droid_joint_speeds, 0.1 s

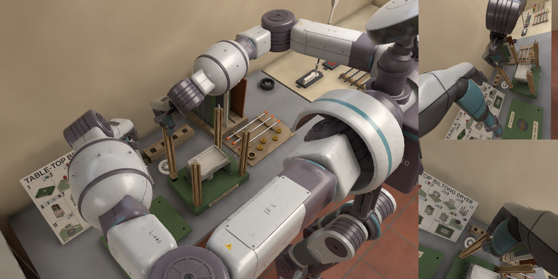R joints 91 -5 -93 94 47 -99 103, 555 316 319, -1 -2 -100, 100 -10 -1, 8, tips 21 37 153, 24 74 155, 9 56 79. L joints 56 105 -52 115 121 -53 -41, 458 519 427, 0 0 -100, -71 71 0, 119, tips 22 14 152, 30 -130 154, 6 -130 154. Torso joints 562. Base. Camera -192 769 1241, 50 -43 -75, -66 -75 0

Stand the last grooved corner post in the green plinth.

[-0.02, 0.02, -0.02, 0.00, -0.02, 0.02, -0.01, 1.00, 0.000, 0.000, 0.000, 0.000, 0.000, 0.000, 0.000, 0.000, 0.000, 0.00, 0.00, 0.00, 0.00, 0.00, 0.00, 0.00, 0.00, 0.000, 0.000, 0.000, 0.000, 0.000, 0.000, 0.000, 0.000, 0.000, 0.000, 0.000, 0.000, 0.00]
